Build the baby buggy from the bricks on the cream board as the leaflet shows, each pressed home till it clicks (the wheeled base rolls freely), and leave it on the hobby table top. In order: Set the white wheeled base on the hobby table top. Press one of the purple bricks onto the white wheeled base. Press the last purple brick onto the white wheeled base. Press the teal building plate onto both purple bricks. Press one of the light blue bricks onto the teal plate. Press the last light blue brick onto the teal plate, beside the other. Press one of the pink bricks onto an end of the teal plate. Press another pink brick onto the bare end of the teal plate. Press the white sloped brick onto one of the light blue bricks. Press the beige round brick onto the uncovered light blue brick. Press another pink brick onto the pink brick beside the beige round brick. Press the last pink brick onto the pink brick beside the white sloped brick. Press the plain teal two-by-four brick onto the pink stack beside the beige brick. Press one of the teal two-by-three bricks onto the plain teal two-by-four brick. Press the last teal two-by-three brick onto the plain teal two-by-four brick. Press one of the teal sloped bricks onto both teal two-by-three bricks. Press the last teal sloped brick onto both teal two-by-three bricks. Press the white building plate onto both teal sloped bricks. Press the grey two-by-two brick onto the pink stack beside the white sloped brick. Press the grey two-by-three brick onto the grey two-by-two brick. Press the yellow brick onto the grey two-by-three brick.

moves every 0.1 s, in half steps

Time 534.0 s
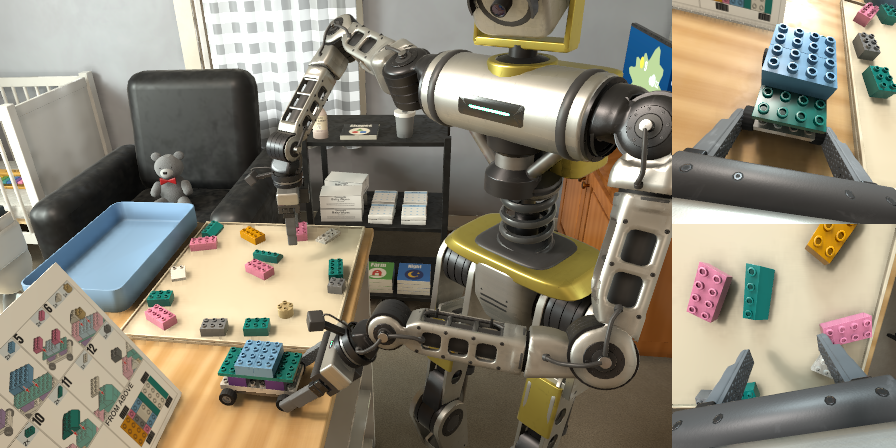C528 R466657535500600500497500600077e502554572 L471667421425564513518500598089e581630392

R510512607500494500500
R508510593500494500500
R508508574e528490507
R505504543502498499500e517498505
hold
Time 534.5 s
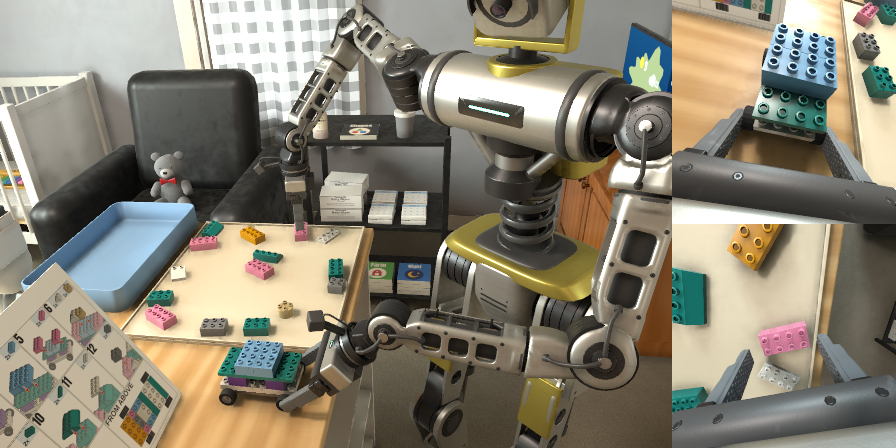C528 R468659554500600500493500600077e511550574 L471667421425564513518500598089e581630392

hold
hold
R497518499500498500500
R497534499
R498538501
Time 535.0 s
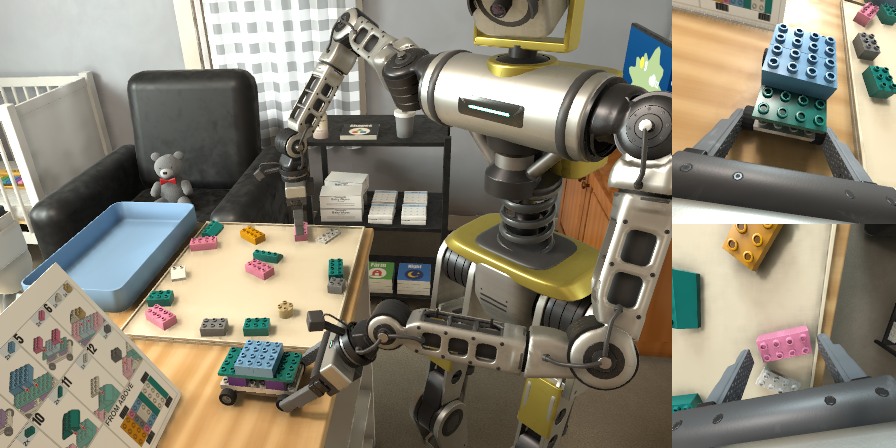C528 R468663554500600500492500600077e508551574 L471667421425564513518500598089e581630392

R500532500
R500520500
R500508500
hold
hold
R500500500500500500460
